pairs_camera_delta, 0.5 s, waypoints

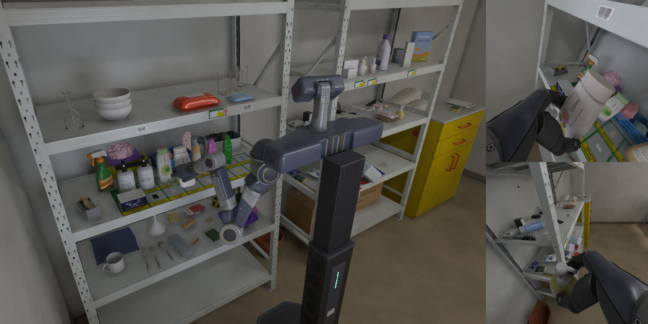R 426 -81 1924, -36 38 85, 86 -22 46, 37, tips 15 20 124, 24 72 125, 6 72 126, -10 42 56, -22 42 51. L -261 40 1484, -18 15 97, 94 -25 22, 64, tips 14 -8 124, 23 -86 125, 6 -86 125, -10 -43 56, -22 -42 51. Base. Camera 942, 0 -88 -47

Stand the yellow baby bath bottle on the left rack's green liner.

R: position x=-178 y=+25 z=-60 rotation rx=-2.0 ry=-25.3 rz=-19.9 grip=-15 thumb thumb_x=+2 thumb_y=+27 thumb_z=-7 index index_x=-1 index_y=-13 index_z=-3 middle middle_x=+0 middle_y=-13 middle_z=-4 ring ring_x=+0 ring_y=+0 ring_z=+1 little little_x=+0 little_y=+0 little_z=+0 | L: position x=-11 y=-26 z=+130 rotation rx=+0.8 ry=-7.4 rz=-0.2 grip=-15 thumb thumb_x=+5 thumb_y=-42 thumb_z=-10 index index_x=-1 index_y=+22 index_z=-3 middle middle_x=+0 middle_y=+21 middle_z=-4 ring ring_x=+0 ring_y=+0 ring_z=+0 little little_x=+1 little_y=+0 little_z=+0
